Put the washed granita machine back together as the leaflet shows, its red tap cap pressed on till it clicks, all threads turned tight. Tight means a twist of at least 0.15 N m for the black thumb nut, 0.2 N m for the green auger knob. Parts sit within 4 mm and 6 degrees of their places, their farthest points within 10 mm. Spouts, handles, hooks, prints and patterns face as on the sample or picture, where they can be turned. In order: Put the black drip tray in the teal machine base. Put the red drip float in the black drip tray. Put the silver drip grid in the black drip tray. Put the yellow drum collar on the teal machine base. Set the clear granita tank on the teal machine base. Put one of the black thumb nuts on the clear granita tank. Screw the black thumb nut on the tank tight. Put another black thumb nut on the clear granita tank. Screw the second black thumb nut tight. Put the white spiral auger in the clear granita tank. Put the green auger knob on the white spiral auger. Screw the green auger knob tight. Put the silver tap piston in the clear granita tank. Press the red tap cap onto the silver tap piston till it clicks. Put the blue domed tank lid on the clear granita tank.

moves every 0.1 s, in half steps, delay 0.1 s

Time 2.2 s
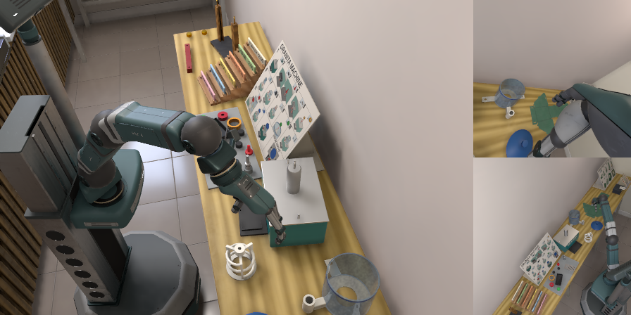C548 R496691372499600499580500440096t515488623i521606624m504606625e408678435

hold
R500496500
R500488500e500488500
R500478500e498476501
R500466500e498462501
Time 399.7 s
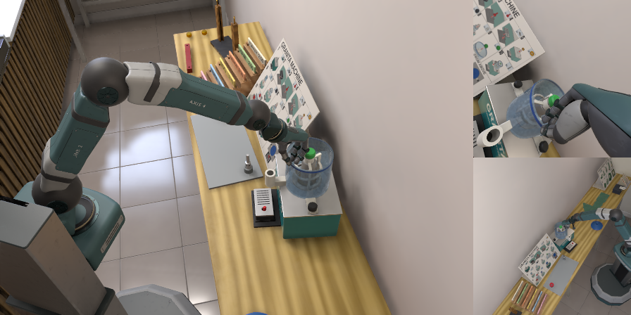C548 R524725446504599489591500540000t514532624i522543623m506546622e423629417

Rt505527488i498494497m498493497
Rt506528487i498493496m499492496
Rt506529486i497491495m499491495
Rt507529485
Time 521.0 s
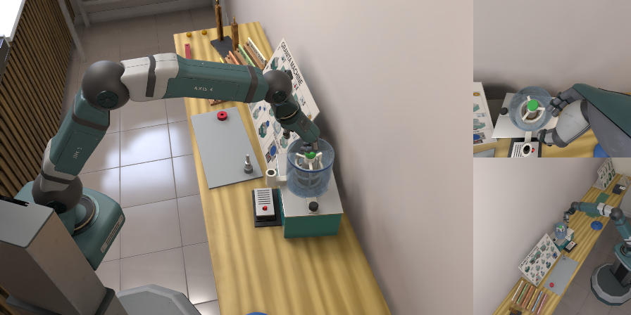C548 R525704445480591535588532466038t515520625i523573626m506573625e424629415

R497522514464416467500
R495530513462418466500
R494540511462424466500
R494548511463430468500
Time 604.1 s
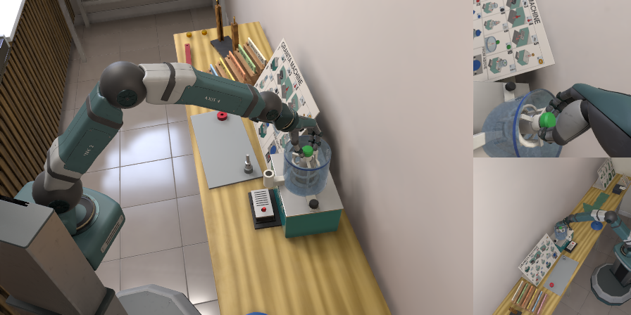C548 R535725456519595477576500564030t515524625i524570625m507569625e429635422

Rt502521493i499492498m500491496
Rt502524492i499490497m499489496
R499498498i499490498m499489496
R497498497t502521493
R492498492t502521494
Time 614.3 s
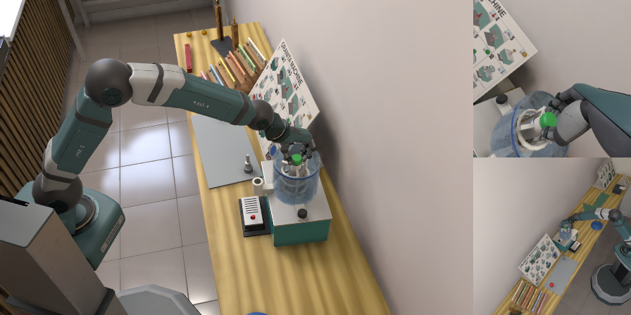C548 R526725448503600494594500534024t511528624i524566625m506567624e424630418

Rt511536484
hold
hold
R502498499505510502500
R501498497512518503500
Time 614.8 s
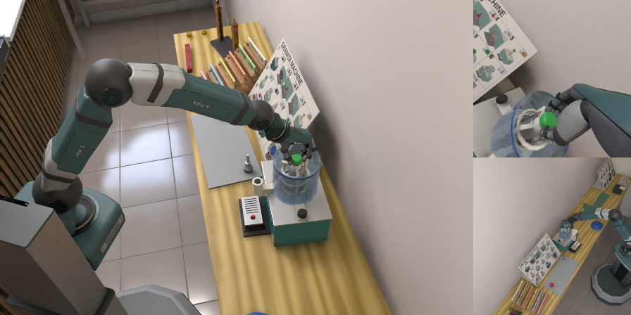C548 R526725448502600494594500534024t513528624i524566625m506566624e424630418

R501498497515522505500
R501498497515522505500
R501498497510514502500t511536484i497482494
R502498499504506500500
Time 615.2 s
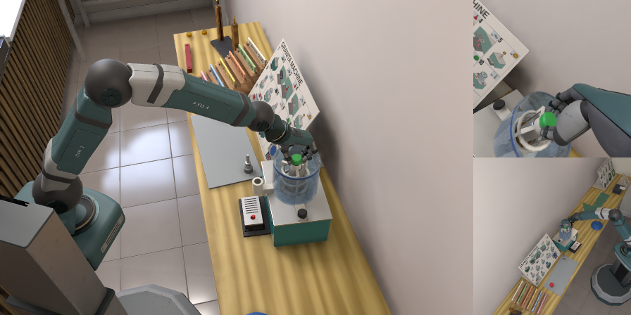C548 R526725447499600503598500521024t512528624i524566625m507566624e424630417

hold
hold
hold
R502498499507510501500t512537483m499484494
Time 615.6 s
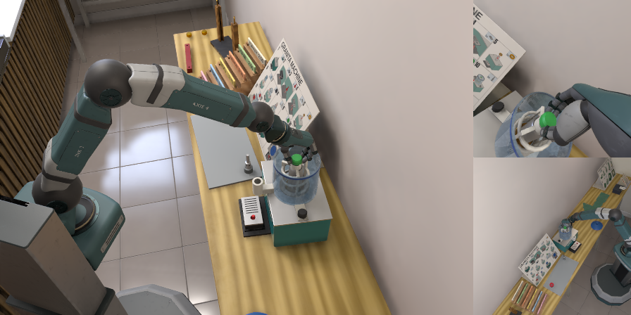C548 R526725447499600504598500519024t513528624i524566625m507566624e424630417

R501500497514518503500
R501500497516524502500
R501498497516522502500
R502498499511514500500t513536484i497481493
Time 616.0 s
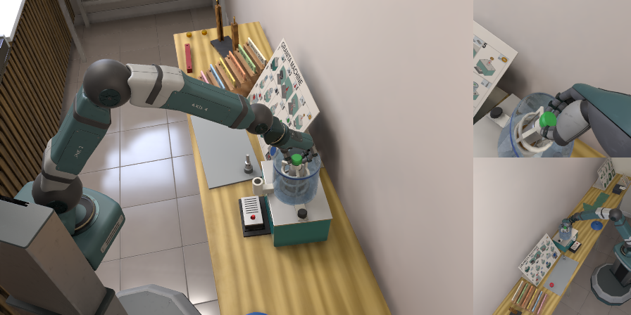C548 R526725447499599513600500507024t513528624i524566625m506566624e424629417

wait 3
Rt514537483
hold
hold
R499500498515518500500
R498500496526532500500
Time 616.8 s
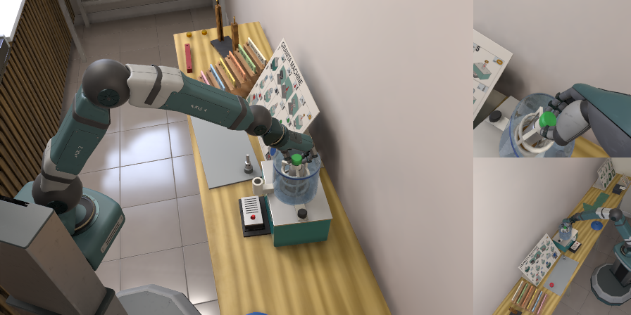C548 R526725447500599515600500504023t513528624i525566625m506566624e424629416

R499500498522526500500
hold
Rt515536483i496480492
hold
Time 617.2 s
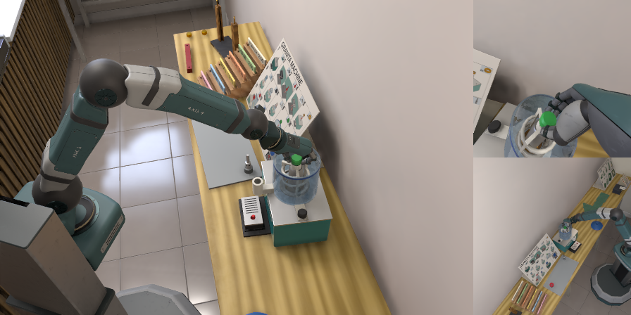C548 R526725447503596527599500489023t513528624i525566625m506566624e423628416

hold
R500500500508510499500
R500500500514516498500
R500500500512514497500
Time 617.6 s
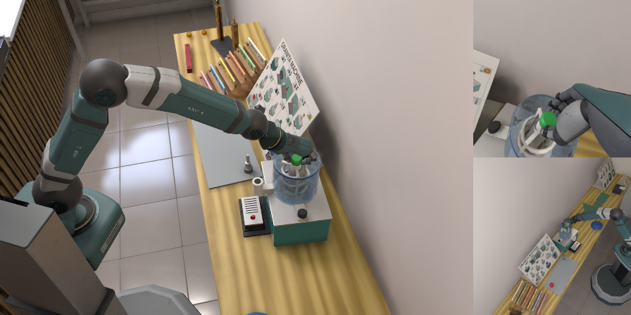C548 R526725447504596528599500487023t513528624i525566625m506566624e423628416

Rt516537482
hold
hold
hold
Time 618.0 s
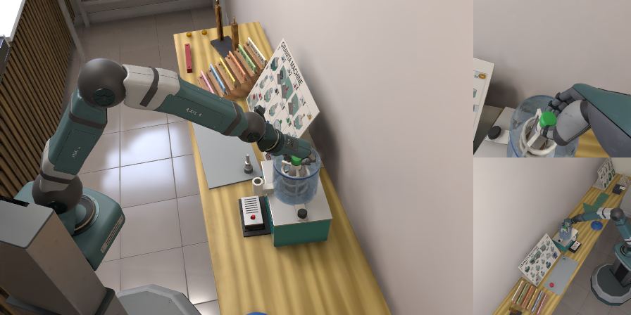C548 R526725447506594532598500482024t513528624i525566625m506566624e422628415

R503498501t510520494i498489497m499492498
Rt499500500i500499500m500499500
Rt500498500i500502500m500502500
R501498502498498501500t501496500i500504500m500504500
R502498504481478502500t503493500i500507500m500508500
R501498506464456502500t504493500i499507500m500509501
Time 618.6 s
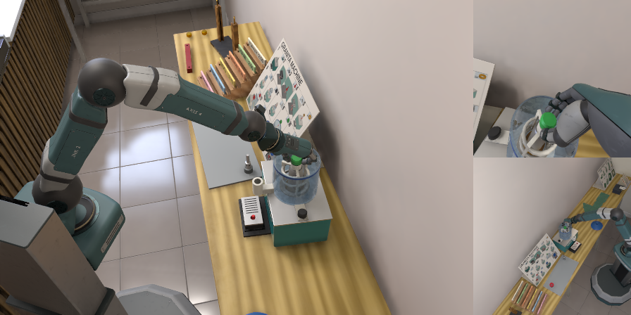C548 R526725447506595531599499484030t512524624i525569625m506569624e422628415

R501500508455444502500t502496501i499503500m500505501
R499498509455440497500m500499501
R498500510457440492500t500501500
R497500508460440487500
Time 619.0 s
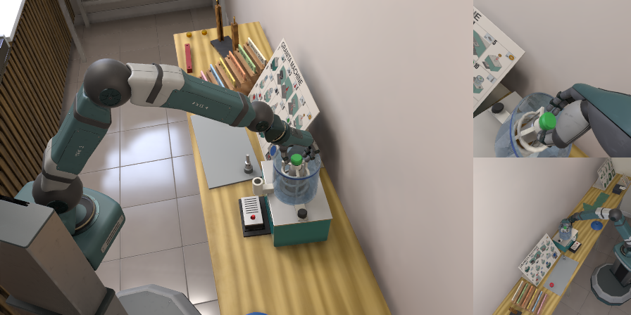C548 R526725448501600498596500529040t515519625i524574626m506574626e424630417

R496502506460440482500
R493502505463444479500t500505500i500494500m500495500
R493502505476464484500t500504500m500495500
R497502503t500504500i500494500m500494500
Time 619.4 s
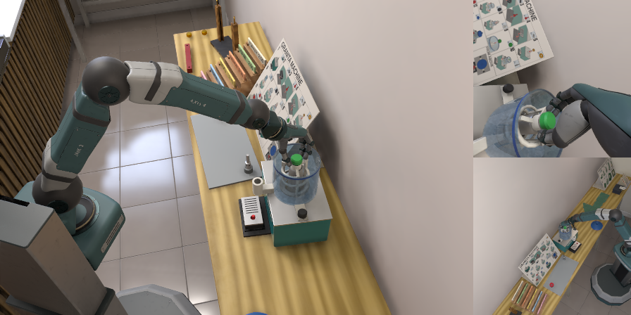C548 R526725448519595476579500561032t515523624i524569626m506570626e423629418

Rt500504500i500494500m500494500
Ri500494500m500499500
Rt501507499i499496499m500497499
Rt502521494i498490497m500490496
Rt504534487i497484494m500483493
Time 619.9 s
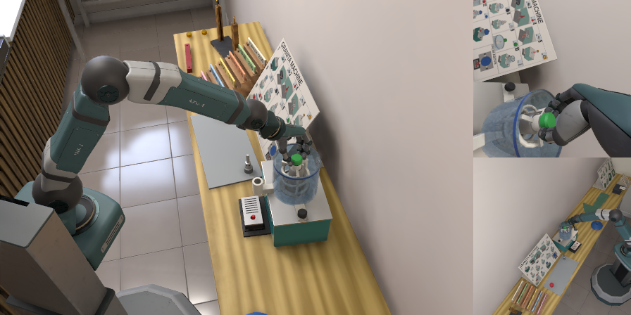C548 R526725448519595476579500562025t515526624i524566626m506566625e423629418

Rt504536485i498481493m499482492
Rt505537484i497479492m499481491
R500498500501502502500
R502498499507512506500i497480493
R503498497515522511500
R503498497518528512500
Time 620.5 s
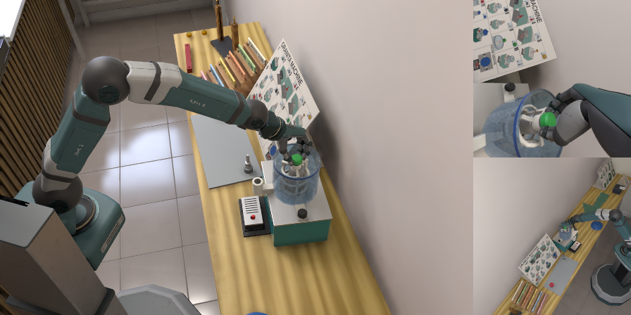C548 R526725448517596478580500559024t513527624i524565625m506566625e423629418

R503498497520530511500
R502498495519530509500
R502498495519528509500t511537484m499482492
R502498495511518506500
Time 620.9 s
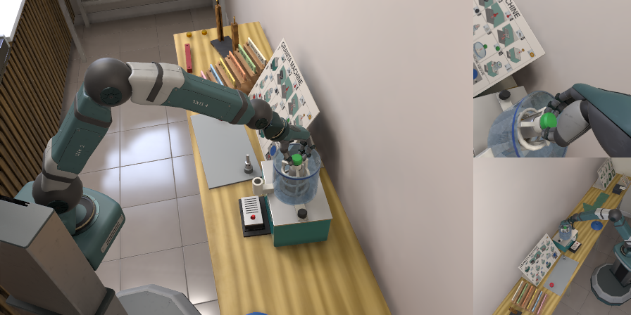C548 R526725448505599490592499540023t508527624i525563625m506566625e424630418

Rt515537484
hold
hold
Rt516538483
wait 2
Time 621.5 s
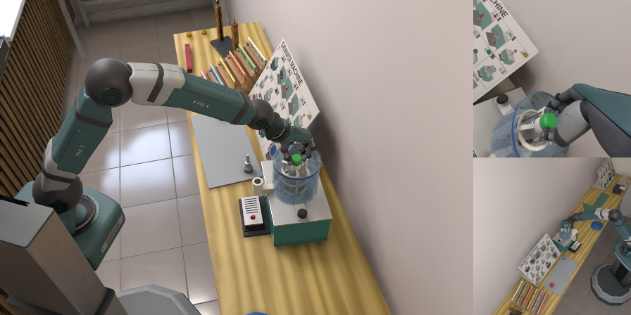C548 R526725448503600493594500535024t510526624i525563625m506566625e424630418

hold
hold
R501498493
Rt509536484i496482493
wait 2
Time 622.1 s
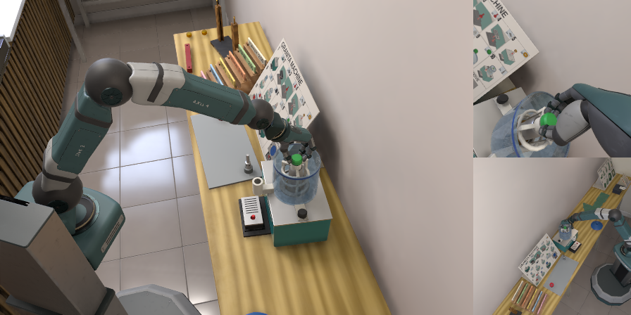C548 R526725448503600493594500535022t516527624i525563625m506566625e424630418

R503496492510516502500
R504496490519530505500
R503498488525538507500
R503498488524536505500
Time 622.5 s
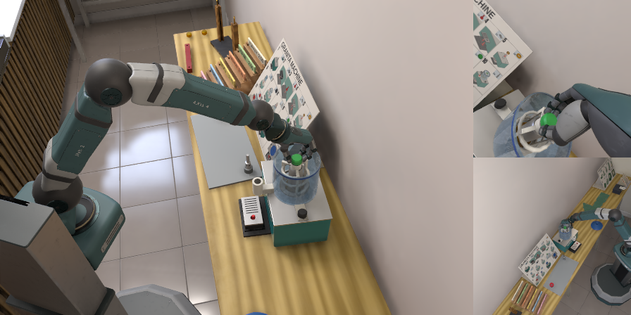C548 R526725448500600503598500521022t515527624i525562625m506566625e424630417

R502498488516524502500
hold
hold
hold
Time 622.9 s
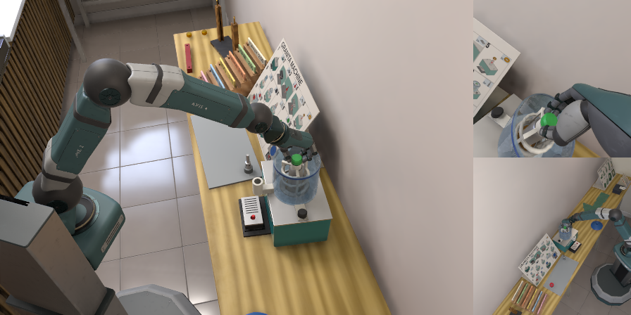C548 R526725448500600510599499512022t514528624i525562625m506567625e424629417

hold
R502498490510514502500
R502498488519526503500
R501498487524532501500t512537484m499480493
R501498487523530499500
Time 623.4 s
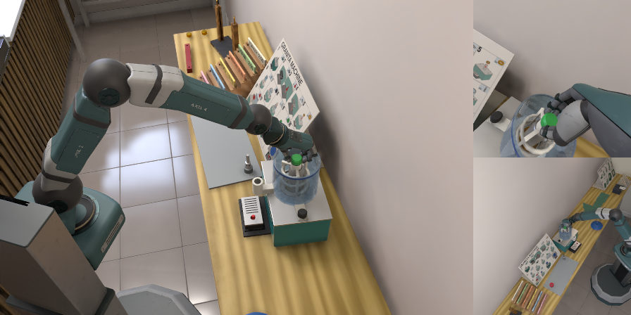C548 R526725448501598519600499499022t513528624i525562625m507567625e423629416

R499498487515522500500
hold
Rm498478491
hold
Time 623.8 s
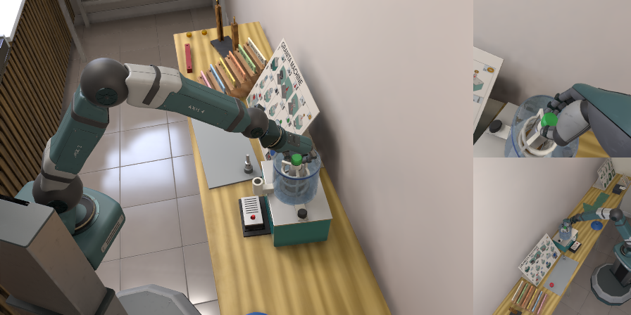C548 R526725448503597525600499491022t513528624i526562625m508568625e423629416

hold
R500498489511514500500t514536483i495482492
R500498489517522499500
R500498489514518498500
hold
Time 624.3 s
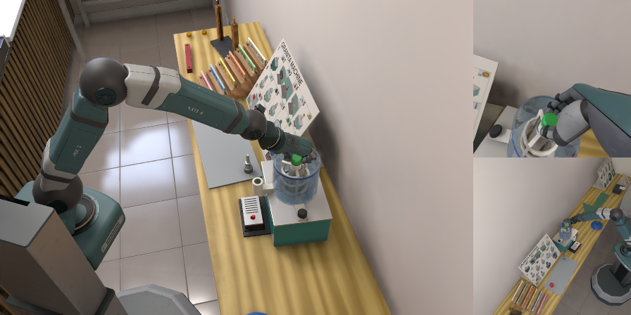C548 R526725448506595531599500484022t513528624i525562625m508568625e423628416

R500498489
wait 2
Rt508520494i498491497m498488497
R500496489t499500500i500499500m500499500
Rt500498500i500502500m500502500
Rt500496500i500504500m501504500
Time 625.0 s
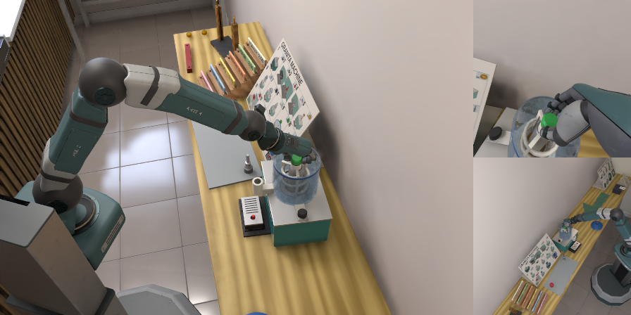C548 R526725448507594532598499482027t512525624i525564626m508569626e422628416

Rt502493499i500510499m500508499
Rt502494500i499510499m499507500
Rt502496500i498508499m499502500
Rt501500501i499502500m499498500
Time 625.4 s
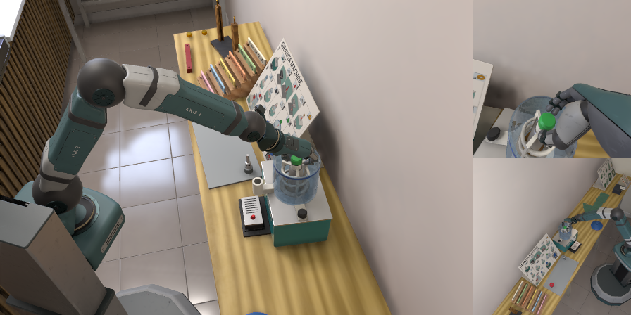C548 R526725447507594533598499481041t514519624i525573625m507576625e422628415

hold
R500500500
Ri500499500
R500500500
R498500501
R499500503
hold
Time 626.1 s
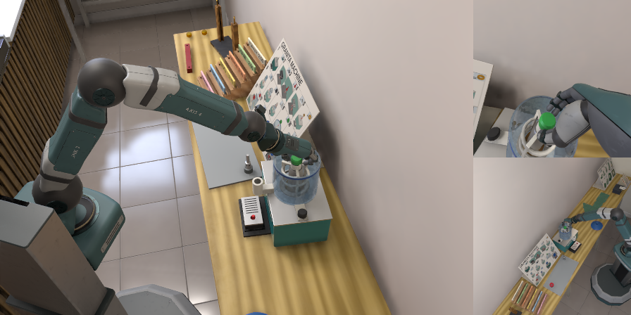C548 R526725447507594533598500481039t515520624i524574625m507574625e422628415

hold
hold
R500496500
R500488500t500503500i500497500m500497500
R500472500t501509499m500496499
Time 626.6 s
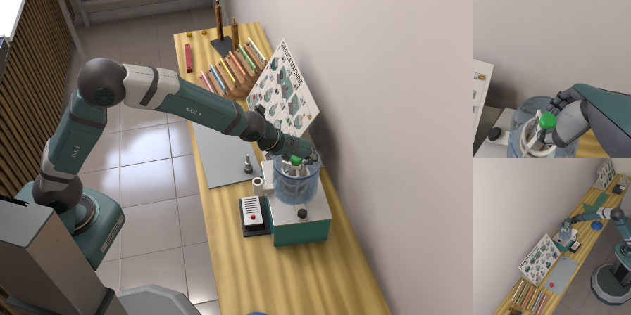C548 R526725447507594533598500481039t515520624i524574625m507574625e422628415

R499458503498498501500t500503500m500497500
R498444516487482501500t501510498i499496500m500495499
R500440530473464503500t500498500i500499500m500500501
R500448541464450502500
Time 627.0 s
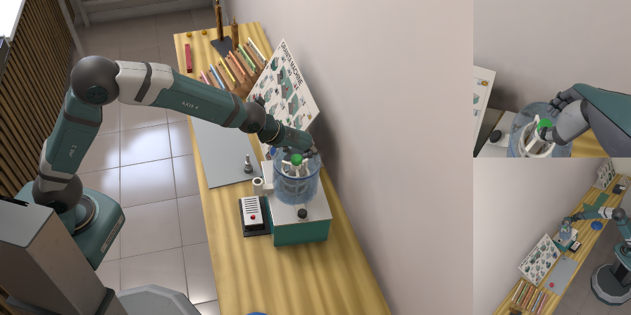C548 R526715449504596527599499489027t516528624i523570625m507569625e419626416

R496462547460442498500
R494476548460438493500m500501500
R493486549460436489500
R491498550462436483500
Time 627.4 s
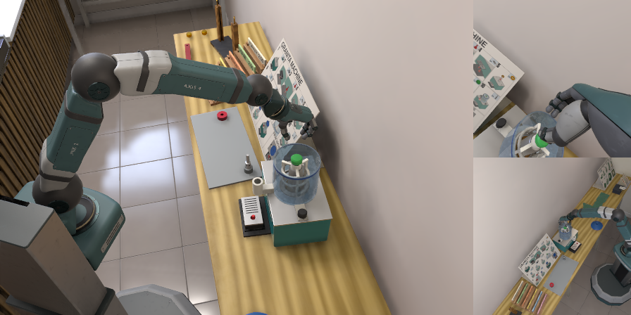C548 R525708456500600503597499525031t515524624i524570625m507570626e419626418

R491506550464436481500
R487520547466438475500
R486534545468440470500
R486552543471444467500
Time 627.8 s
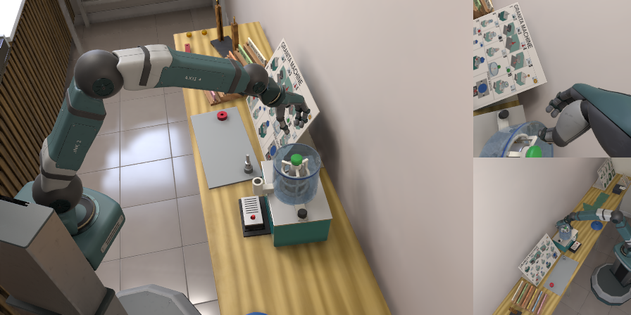C548 R524710465521595479572500570032t515524624i524570625m507570625e418627423

R488568538474450463500
R489588531478458464500
R489604526482466468500
R491616519487476475500
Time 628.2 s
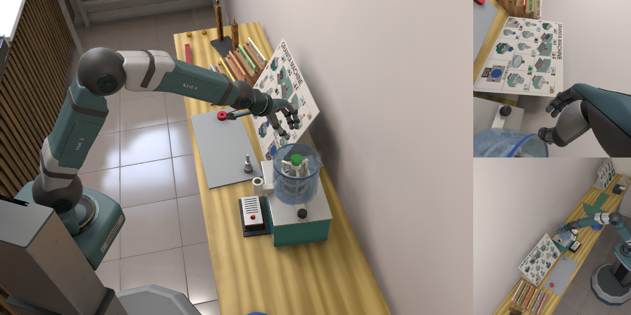C548 R523723472549583474547500588032t515524624i524570625m507570625e420629426

R495620513492484482500
R497608508495492489500
R497586503
R498556501
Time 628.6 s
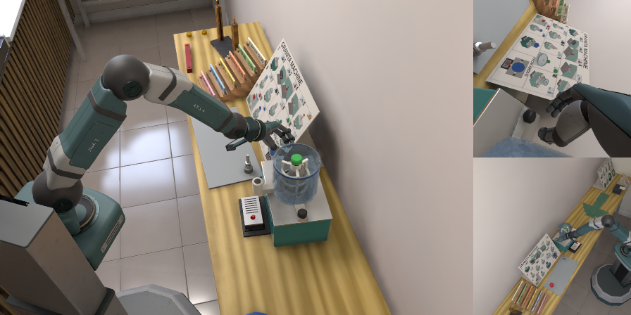C548 R523746474563574476536501593032t515524624i524570625m507570625e429639432

R498532501
hold
hold
R500500500
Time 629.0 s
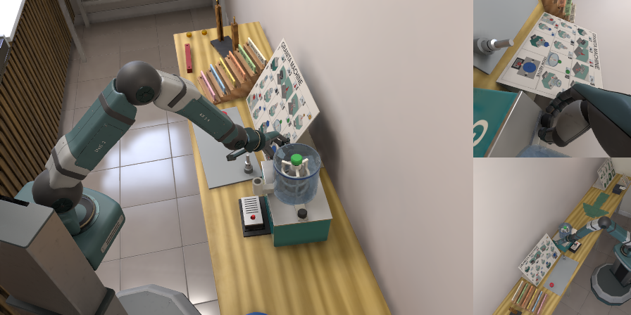C548 R522754475563573476535500594032t515524624i524570625m507570625e433643434

hold
hold
hold
R500488500
R499474503
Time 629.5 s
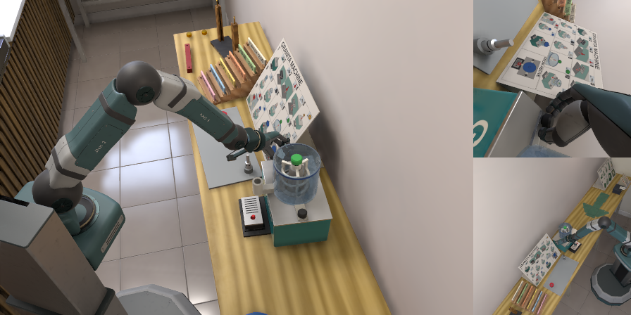C548 R522754475563574476535500594032t515524624i524570625m507570625e433643434

R500456504
R499442507500498500500
R499434509
R498438512500498500500
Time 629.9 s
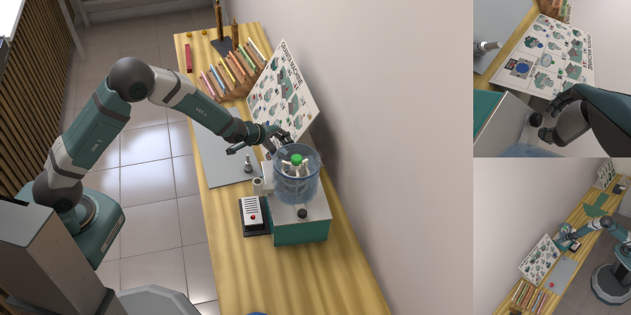C548 R522746475564573476535500594032t515524624i524570625m507570625e430639433

R499460509
R501490502
R502526495
R503552488500502500500
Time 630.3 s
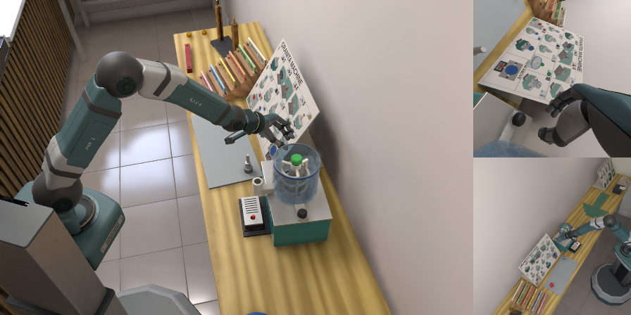C548 R522738477564573477534500594032t515524624i524570625m507570625e426635431

R502566488
R501564491
R500550496
R501534497t500504500i500496500m500495500
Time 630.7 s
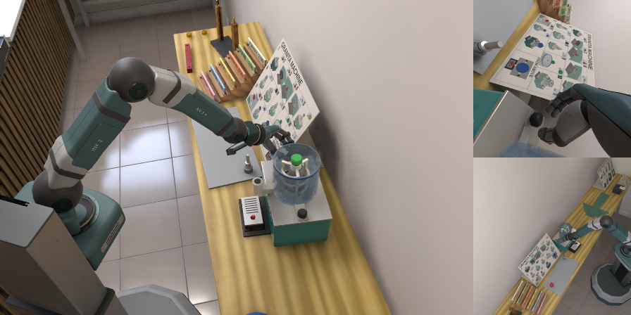C548 R523749475563573476535500594032t515524624i524570625m507570625e431641433

R499518498
R500508500i500496500m500495500
R500502500t500503500i500496500m500495500
R500500500500500500500t500499500i500501500m500499499
